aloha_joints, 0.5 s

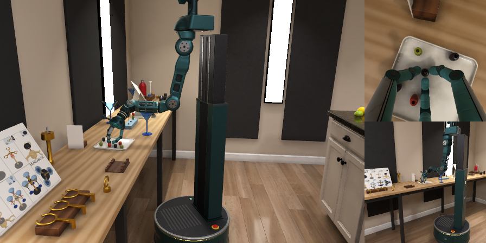R joints 22 5 87 49 -62 89, 523 -83 32, 41 -7 -91, -61 -77 -22, 21, tips 0 -19 152, 16 9 152, -16 9 152. Torso joints 754. Base. Camera 775 1612 593, -38 -89 -25, -92 39 1
[0.377, 0.086, 1.522, 0.859, -1.076, 1.549, 0.14, 0.000, -0.019, 0.152, 0.016, 0.009, 0.152, -0.016, 0.009, 0.152, 0.754, 0.000, 0.000, 0.000]

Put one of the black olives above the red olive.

[0.375, 0.089, 1.507, 0.863, -1.067, 1.539, 0.00, 0.000, -0.012, 0.151, 0.010, 0.006, 0.151, -0.009, 0.006, 0.151, 0.754, 0.000, 0.000, 0.000]
